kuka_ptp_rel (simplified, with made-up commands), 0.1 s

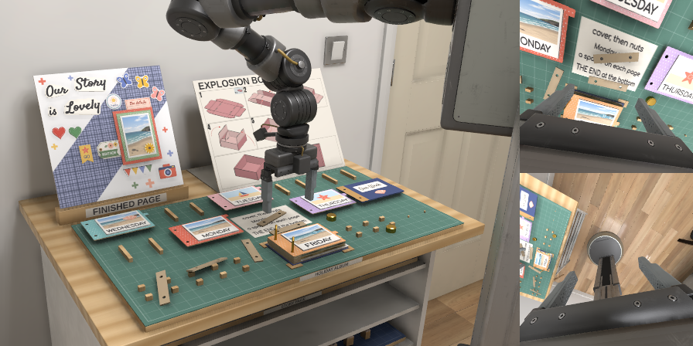R joints 158 7 -123 137 -27 33 -141, 305 -86 1318, 0 0 -100, 0 -100 0, 110. L joints 62 75 -103 117 -56 -23 0, 302 462 926, 0 0 -100, 82 -57 0, 110. Torso joints 918. Base. Camera -842 189 1448, 89 27 -37, 30 -95 3

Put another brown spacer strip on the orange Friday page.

L: PTP_REL {A1 -1.48, A2 -1.15, A3 -0.30, A4 -2.02, A5 2.01, A6 -0.18, A7 -1.26}
